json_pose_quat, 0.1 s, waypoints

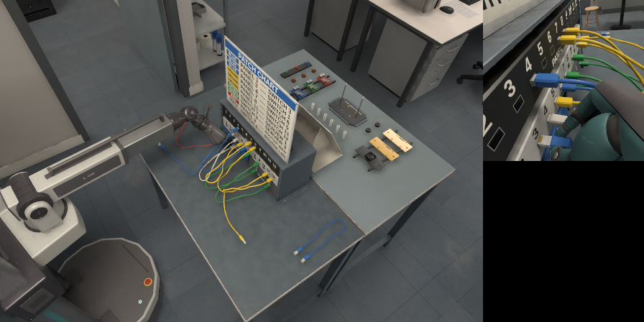R 845 -227 139, 69 -10 -71, -29 -95 -14, 0, tips 12 36 122, 16 60 122, 7 33 70, -8 29 64, -17 31 56. Base. Camera 78 -990 1400, 44 40 -80, 67 -74 0
{"arm": {"position": [0.845, -0.227, 0.139], "rotation": [0.012, -0.912, 0.162, -0.378], "gripper": 0.000, "thumb": [0.012, 0.036, 0.122], "index": [0.016, 0.060, 0.122], "middle": [0.007, 0.033, 0.070], "ring": [-0.008, 0.029, 0.064], "little": [-0.017, 0.031, 0.056]}, "base": [0.000, 0.000, 0.000]}

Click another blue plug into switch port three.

{"arm": {"position": [0.846, -0.226, 0.136], "rotation": [0.012, -0.912, 0.164, -0.375], "thumb": [0.018, 0.059, 0.113], "index": [0.020, 0.039, 0.115], "ring": [-0.008, 0.028, 0.064], "little": [-0.016, 0.031, 0.057]}}
